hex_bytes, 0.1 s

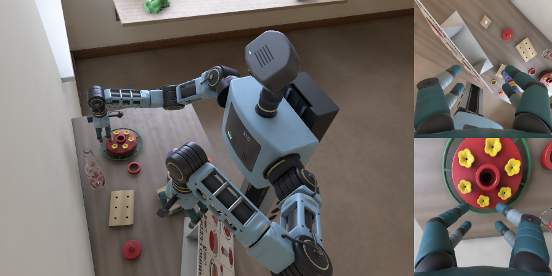R -342 1082 873, 0 100 -1, 25 -1 -97, 43, tips 18 -30 131, 19 29 131, -19 29 131, -19 -30 131. L 11 753 369, 0 100 0, -81 0 58, 72, tips 19 44 131, 19 -44 131, -19 -44 131, -19 44 131. Base. Camera 1162, 8 77 63, 99 -10 0

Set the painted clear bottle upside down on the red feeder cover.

83381E7C382280866E3F28007E880080081B8008008178018007E98008008008008008008005B8800800800800800800800800800800800800800800800
